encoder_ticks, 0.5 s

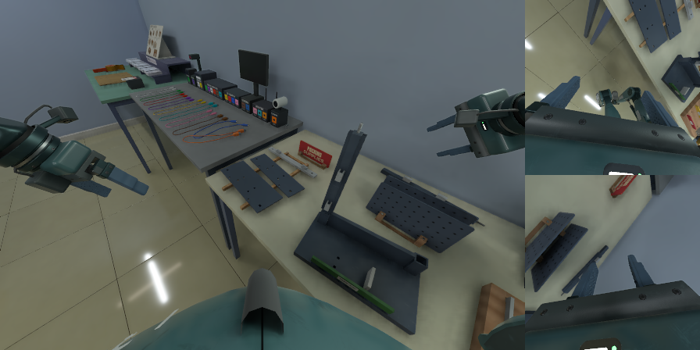R joints 31 70 0 114 66 -88 -83, 486 -430 254, 67 -3 -74, 72 27 64, 54. L joints 90 88 -72 127 106 -79 31, 365 294 209, 25 -34 -91, -21 -93 29, 110. Torso joints 330. Base. Head 0 42. Camera 113 0 477, 74 0 -67, 0 -100 0
2397,2845,2044,3342,2794,1046,1101,54,3067,3051,1227,3497,3258,1144,2397,110,330,0,0,2048,2047,2526

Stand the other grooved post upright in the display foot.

2393,2845,2048,3343,2795,1048,1100,54,3068,3050,1227,3498,3257,1143,2398,110,330,6,-27,2144,2047,2526
